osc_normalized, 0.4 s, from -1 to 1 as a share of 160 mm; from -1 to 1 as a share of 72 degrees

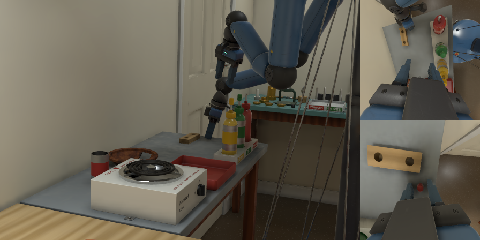R 558 -102 19, 23 12 -97, 49 -87 1, 38. L 402 45 290, 27 -15 -95, -95 11 -29, 48. Base. Camera -582 1660 521, 58 -79 -21, -80 -60 2

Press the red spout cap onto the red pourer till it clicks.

[0.003, 0.003, -0.005, 0.000, 0.000, 0.000, 0.99, 0.000, 0.000, 0.000, 0.000, 0.000, 0.000, -0.02, 0.000, 0.000, 0.000]
